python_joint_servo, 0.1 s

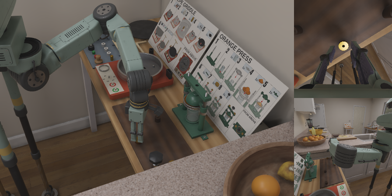R joints -37 107 91 119 75 81 -61, 610 -170 60, 0 0 -100, -35 -94 0, 42. Torso joints 608. Base. Camera 529 -994 947, 10 75 -65, 99 -12 1
arm.servo_j([-0.645, 1.868, 1.580, 2.084, 1.310, 1.418, -1.064])
arm.gripper.move(0.042)
torso.move(0.608)
base.move(0.000, 0.000, 0.000)

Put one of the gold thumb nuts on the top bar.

arm.servo_j([-0.632, 1.846, 1.624, 2.091, 1.353, 1.388, -1.078])
